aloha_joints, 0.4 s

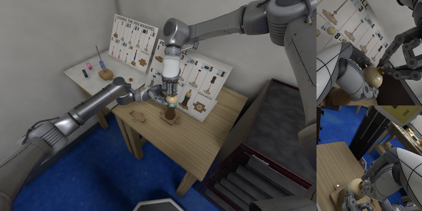R joints 98 43 -113 74 -33 85 48, 568 -116 197, 0 -1 -100, -96 30 0, 9, tips 16 33 134, 28 59 136, 7 58 135, -11 44 63. L joints 47 25 -48 80 135 -46 5, 573 -114 144, -66 -75 -2, -75 66 0, 47, tips 13 -19 134, 25 -82 135, 7 -82 135, -11 -47 60. Torso joints 730. Base. Camera 134 -9 624, 64 -7 -76, -11 -99 0
[0.812, 0.444, -0.830, 1.389, 2.363, -0.810, 0.095, 0.45, 0.013, -0.019, 0.134, 0.025, -0.082, 0.135, 0.007, -0.082, 0.135, -0.011, -0.047, 0.060, 1.714, 0.743, -1.976, 1.288, -0.582, 1.485, 0.843, 0.09, 0.016, 0.033, 0.134, 0.028, 0.059, 0.136, 0.007, 0.058, 0.135, -0.011, 0.044, 0.063, 0.730, 0.000, 0.000, 0.000]

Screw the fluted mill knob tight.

[0.813, 0.445, -0.830, 1.389, 2.364, -0.810, 0.097, 0.31, 0.017, -0.041, 0.130, 0.025, -0.072, 0.133, 0.006, -0.070, 0.131, -0.011, -0.047, 0.060, 1.709, 0.982, -2.016, 1.581, -0.437, 0.909, 1.453, 0.00, 0.017, 0.053, 0.128, 0.023, 0.046, 0.131, 0.006, 0.050, 0.131, -0.011, 0.046, 0.061, 0.729, 0.000, 0.000, 0.000]
